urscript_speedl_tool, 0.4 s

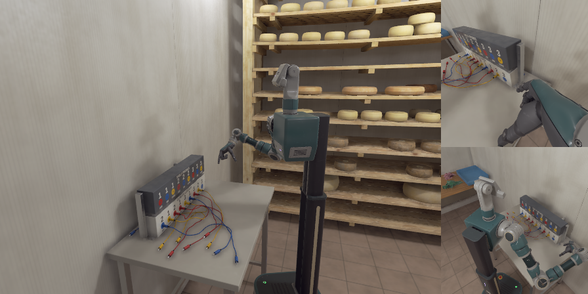R 31 570 1693, 13 78 -61, -99 10 -9, 71, tips 15 -12 123, 15 105 123, 6 43 74, -10 40 66, -21 39 60. Base. Camera 733, -1 27 96, 100 2 0

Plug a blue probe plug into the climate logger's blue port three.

speedl(in_tool([-0.127, 0.132, 0.000, 0.02, 0.09, -0.07]), a=5)
rq_move(66)
set_thumb([0.000, 0.000, 0.000])
set_index([0.000, 0.000, 0.000])
set_middle([0.000, 0.000, 0.000])
set_ring([0.000, 0.000, 0.000])
set_little([0.000, 0.000, 0.000])
set_base([0.000, 0.000, 0.000])
